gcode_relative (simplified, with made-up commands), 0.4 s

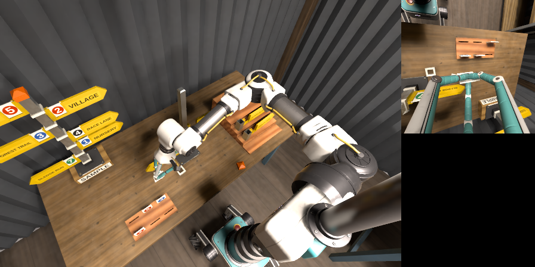R 461 201 224, 0 31 -95, 49 83 27, 0, tips 0 -4 199, 5 3 199, -8 5 199. Base. Camera 102 274 1104, 41 -34 -84, -60 -80 3

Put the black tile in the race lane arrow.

G91 G1 X10.2 Y-90.3 Z31.3 A1.3 B0.1 C0.0 S5.1
